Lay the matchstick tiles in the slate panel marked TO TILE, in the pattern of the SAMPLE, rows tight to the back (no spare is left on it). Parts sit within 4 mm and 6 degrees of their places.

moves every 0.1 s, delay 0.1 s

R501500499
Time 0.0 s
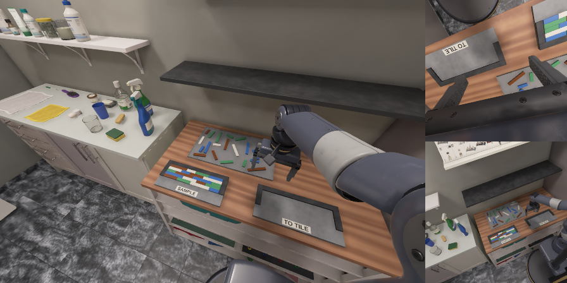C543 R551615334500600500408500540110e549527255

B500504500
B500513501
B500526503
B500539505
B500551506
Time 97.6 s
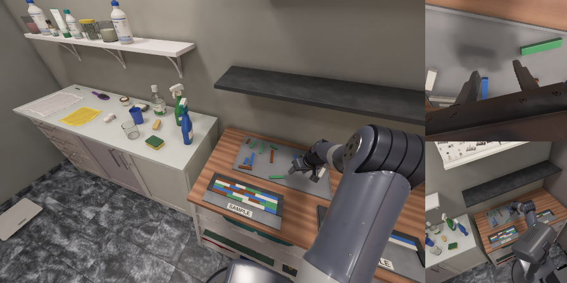C543 R606665374499596528400500497059e578553300

R489499552507525499500
R489499552506525498500
R489500550506524498500
R489501552507525498500
R490502551506525497500
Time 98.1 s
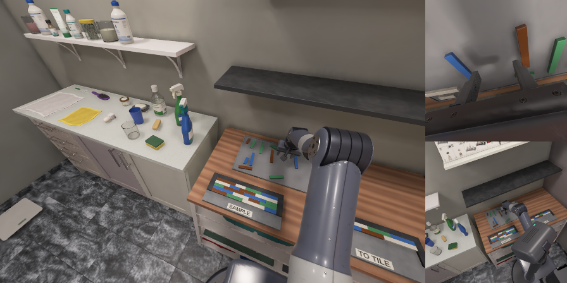C543 R600665402516592535409500541059e570565313

R491503547505523496500
R492503540505520497500
R495501523503512498500
R499499507
R501498499501500500500
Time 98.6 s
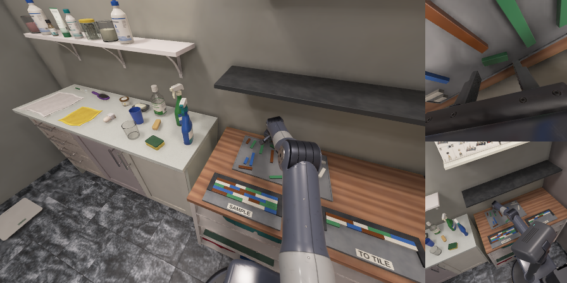C543 R595667424533588533430500571059e563586326

R501499499
R501500499
R501507499
R500514499
R500516499
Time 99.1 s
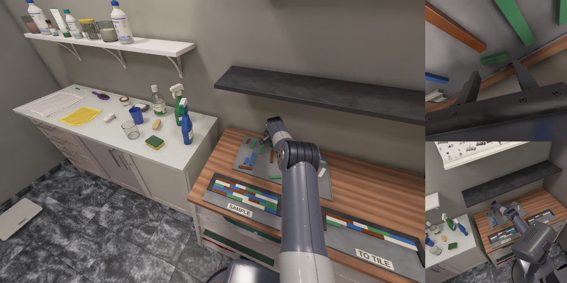C543 R595668425533588533430500571059e563587327

R500512499501500501500
hold
R501501499
hold
hold
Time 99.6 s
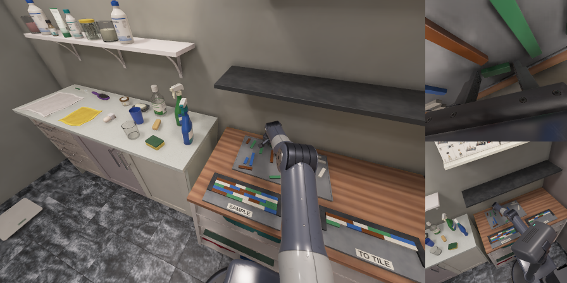C543 R595674425533588534430499572059e563590327

hold
hold
hold
R500498498
hold
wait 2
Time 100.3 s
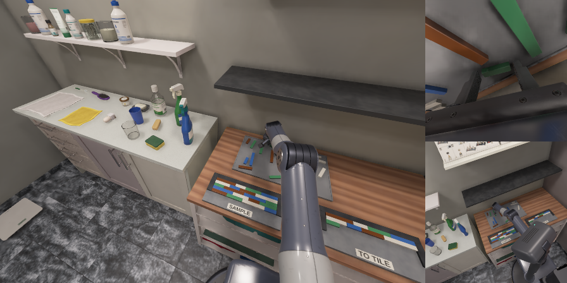C543 R595673424533588534430499572059e563589327

R501499499500500500460
R501499499500500500460
R500499499500500500460
R500499499500500500490
R500498499500500500490
R501491499500500500490
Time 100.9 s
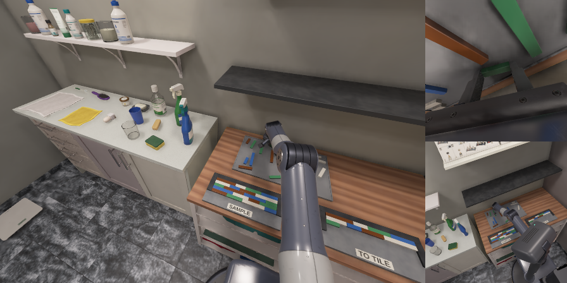C543 R595673424533588534430499572048e563589327

R502484496
R510485482500499500500
R520490467500497500500
R526493458500496500500
R528494454500496500500
